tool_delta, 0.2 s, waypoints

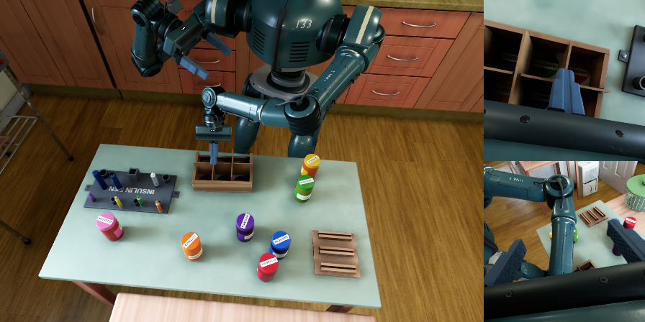R -61 476 675, 82 40 -41, -43 -5 -90, 110. L -83 818 617, -2 82 -57, -100 -1 3, 0. Base. Camera 909, 1 80 60, 100 -1 0

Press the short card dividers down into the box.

R500501500 L502499498500500501500 B500500500
